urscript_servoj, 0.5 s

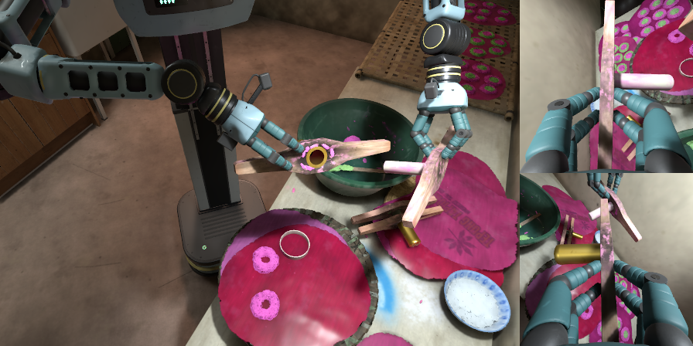R joints 80 29 -93 107 -130 34 -98, 505 102 471, 42 70 -57, 83 -4 56, 10, tips 19 -12 130, 19 15 130, -19 15 131, -19 -11 130. L joints -31 117 -3 104 133 -5 21, 554 408 431, 69 -21 -69, -66 -57 -49, 10, tips 18 14 129, 19 -13 130, -19 -13 131, -19 14 130. Torso joints 931. Camera 879 -62 917, -60 17 -78, 28 96 -1
servoj([1.3910, 0.5100, -1.6286, 1.8589, -2.2611, 0.5984, -1.7069]) # right
rq_move(232) # right
set_thumb([0.019, -0.012, 0.130]) # right
set_index([0.019, 0.015, 0.130]) # right
set_middle([-0.019, 0.015, 0.131]) # right
set_ring([-0.019, -0.011, 0.130]) # right
servoj([-0.5356, 2.0376, -0.0606, 1.8074, 2.3245, -0.0845, 0.3634]) # left
rq_move(232) # left
set_thumb([0.018, 0.014, 0.129]) # left
set_index([0.019, -0.013, 0.130]) # left
set_middle([-0.019, -0.013, 0.131]) # left
set_ring([-0.019, 0.014, 0.130]) # left
set_torso([0.931])

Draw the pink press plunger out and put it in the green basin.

servoj([1.3913, 0.5104, -1.6265, 1.8611, -2.2624, 0.5995, -1.7042]) # right
rq_move(255) # right
set_thumb([0.019, 0.023, 0.106]) # right
set_index([0.019, -0.035, 0.073]) # right
set_middle([-0.019, -0.035, 0.079]) # right
set_ring([-0.019, 0.036, 0.086]) # right
servoj([-0.5230, 2.2704, -0.4820, 2.1283, 2.6204, 0.4745, 0.4664]) # left
rq_move(255) # left
set_thumb([0.018, -0.020, 0.106]) # left
set_index([0.019, 0.036, 0.080]) # left
set_middle([-0.019, 0.036, 0.079]) # left
set_ring([-0.019, -0.035, 0.082]) # left
